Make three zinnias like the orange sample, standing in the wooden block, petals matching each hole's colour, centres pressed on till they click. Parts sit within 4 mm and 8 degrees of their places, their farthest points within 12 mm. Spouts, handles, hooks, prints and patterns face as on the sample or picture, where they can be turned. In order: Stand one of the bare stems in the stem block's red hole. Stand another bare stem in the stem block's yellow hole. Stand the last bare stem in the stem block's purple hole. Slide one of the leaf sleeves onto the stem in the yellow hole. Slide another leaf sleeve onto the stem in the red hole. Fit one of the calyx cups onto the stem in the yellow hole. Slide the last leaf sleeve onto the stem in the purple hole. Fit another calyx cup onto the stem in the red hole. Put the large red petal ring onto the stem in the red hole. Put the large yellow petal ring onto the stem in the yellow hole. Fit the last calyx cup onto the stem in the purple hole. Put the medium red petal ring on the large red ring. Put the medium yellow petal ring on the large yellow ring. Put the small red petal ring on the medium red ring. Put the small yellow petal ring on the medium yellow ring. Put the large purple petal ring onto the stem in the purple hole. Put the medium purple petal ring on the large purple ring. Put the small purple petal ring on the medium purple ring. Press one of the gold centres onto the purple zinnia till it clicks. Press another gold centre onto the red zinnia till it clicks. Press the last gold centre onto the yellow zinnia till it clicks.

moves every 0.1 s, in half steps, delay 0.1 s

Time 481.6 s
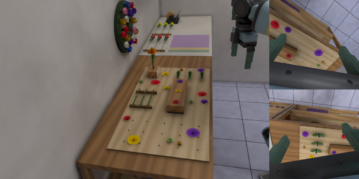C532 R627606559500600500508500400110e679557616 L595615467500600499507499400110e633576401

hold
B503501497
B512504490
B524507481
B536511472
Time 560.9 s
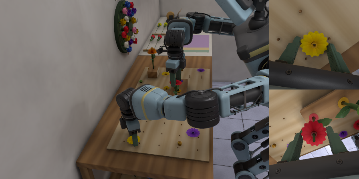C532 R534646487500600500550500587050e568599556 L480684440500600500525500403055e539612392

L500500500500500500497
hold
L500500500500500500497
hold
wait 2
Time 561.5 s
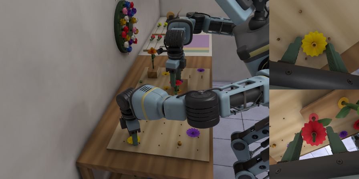C532 R534646487500600500550500587050e568599556 L480684440500600500525500403051e539612392

hold
hold
R500500500500500500521
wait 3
R500492500 L500492500
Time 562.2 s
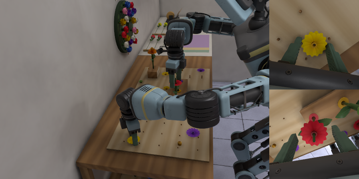C532 R534646487500600500550500587071e568599556 L480684440500600500525500403051e539612392

R500478500 L501478502
R499462502 L509460512500504500500
R497446505 L526442530500512500500
R489448521500502500500 L539428548500518500500
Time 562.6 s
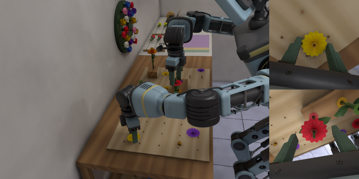C532 R533640487500600500550500587071e568595555 L482678442500600500523500403051e540609391

R477464545501506502500 L549422560500524500500
R461486572502510501500e508492539 L553420567499528498500
R449508590502512501500e509502549 L555420568499530498500
R445528597502514501500e508516554 L556424570500530500500
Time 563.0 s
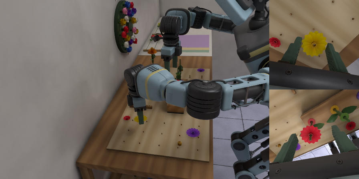C532 R527634499499600501554499584071e570593563 L493661455500600500504500400051e540601394

R445542599503516503500e505524550 L556424570500532500500
R447550597505518503500e505526542 L557428570499532498500
R448556594505518505500e506528538 L560432571499532498500e498460540
R449560592503518505500e505532534 L561438575502532499500e498460546
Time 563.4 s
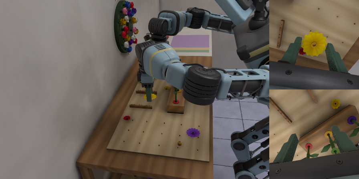C532 R515644520498600504564498577071e571599573 L505644470500600499480499402051e539592402

R449560590503518505500e506532530 L564444578502532499500
R449564590503518503500e503532520 L567456584500530500500
R451566589503518503500 L570472585500528500500
R450566587503518505500 L566488580499524498500
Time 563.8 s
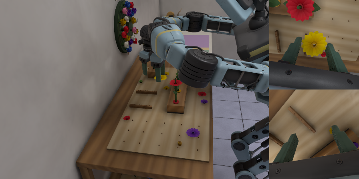C532 R503657540496600507574499567071e572607577 L520633488499600500457499410051e538585415

R451566583503516505500 L557502568499518498500
R457562573503512503500 L540510552500512500500
R466558559503508503500 L525514533502508499500
R477548539501506504500 L515510517502504499500
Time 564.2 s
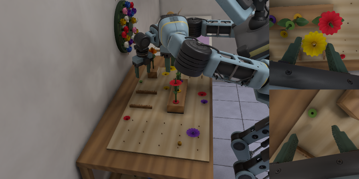C532 R494672558494599509581499558071e570615575 L531634501500600499446499416051e537585425

R488534518 L506504507
R497520503
R499510498
hold
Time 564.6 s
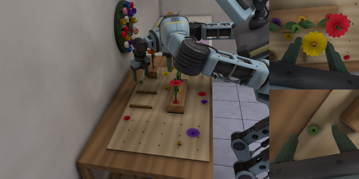C532 R492678562493599509582500557071e570618574 L532635503500600500445500416051e537585426

R500500500
hold
R500502500500500500461 L505500505
R498510501 L514500515
R498518501 L521500526e506488523
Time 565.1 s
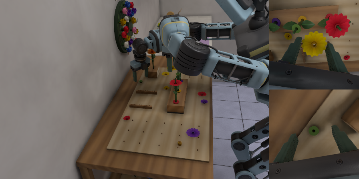C532 R491679562493599510582500557064e570619574 L533635504500600500445500416051e537585427

R498520501 L526502530
R498518501 L528506530
R498512501 L523508525
R500508500 L515510517
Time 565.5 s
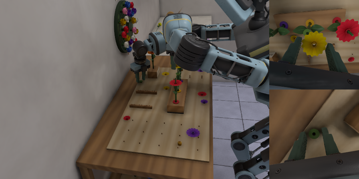C532 R491683562493599509582500557032e570621573 L539636510500600500445500416051e538584433

L508512508
L503512503
L499510502
L499510502
